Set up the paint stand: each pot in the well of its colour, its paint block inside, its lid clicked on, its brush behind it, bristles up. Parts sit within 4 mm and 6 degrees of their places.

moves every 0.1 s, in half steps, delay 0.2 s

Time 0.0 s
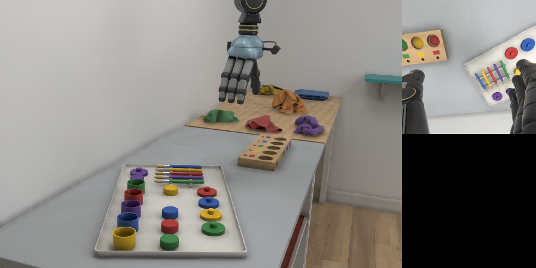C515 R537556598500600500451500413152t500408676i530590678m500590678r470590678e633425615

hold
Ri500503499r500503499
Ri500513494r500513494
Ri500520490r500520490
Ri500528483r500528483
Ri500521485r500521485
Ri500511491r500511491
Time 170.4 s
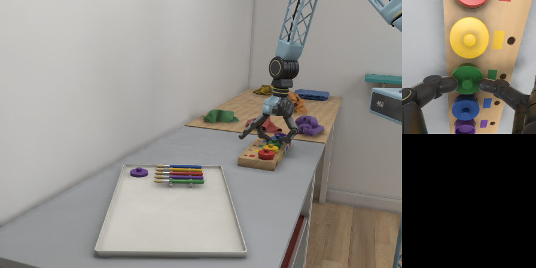C515 R573611659495600499406495533031t500469657i530619662m500524660r470621660e603432635

R419486454500510500500t500504500i500502498r500501499
R399492443502516500500t500505500r500501499e446508430
R390496437502518500500e448514439
R386498436500520500500i500503497e448518439
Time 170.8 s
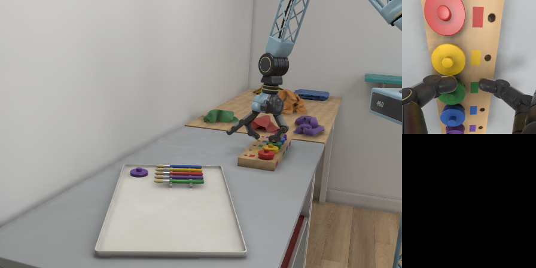C515 R560608652494600499408495538032t500470658i530623658m500525660r470624657e598431626

R386500436500522500500e444522430
R387500434502522500500
R387500434502520500500
R386500436502520500500
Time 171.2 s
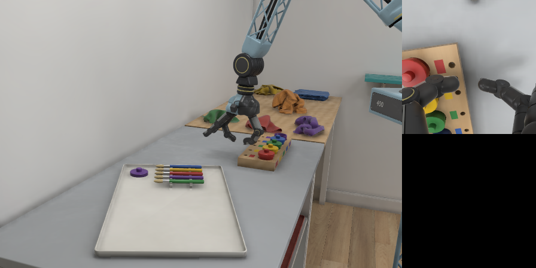C515 R536608638495600501415495552029t500472658i530622660m500525660r470625657e586435612

R386500436500522502500
R387500434500522502500
R388498436502520500500
R389500434502520500500
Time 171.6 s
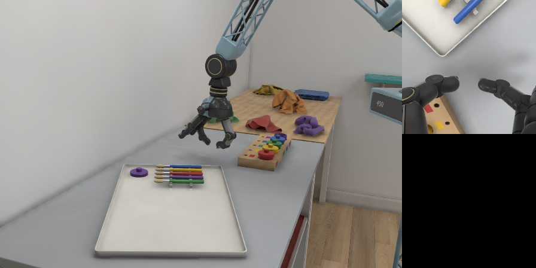C515 R512608625495600502424495565029t500472658i530622660m500525660r470625657e575442595

R387500434502520500500
R388500436500520502500
R386500436500520502500
R388502436501522502500
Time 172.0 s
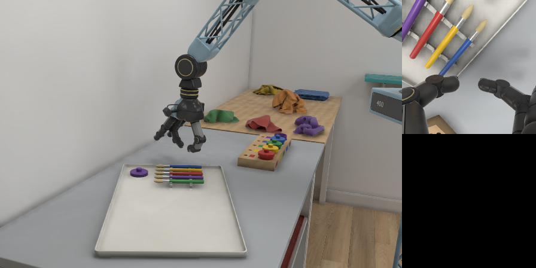C515 R489608611497600503435495576029t500472658i530622659m500525660r470625657e566453579

R390504437502520500500
R401510442500514500500
R417516454500508502500
R445522472
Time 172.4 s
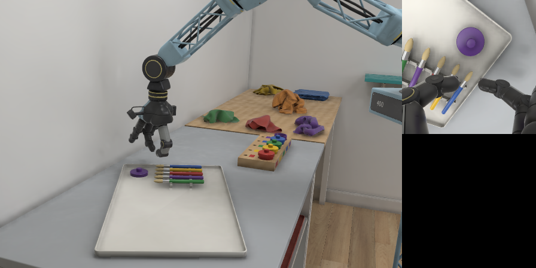C515 R466608598498600504447495585029t500472658i530622659m500525660r470625657e557468568

R473522485
R491514496
R498506501500500502500
hold
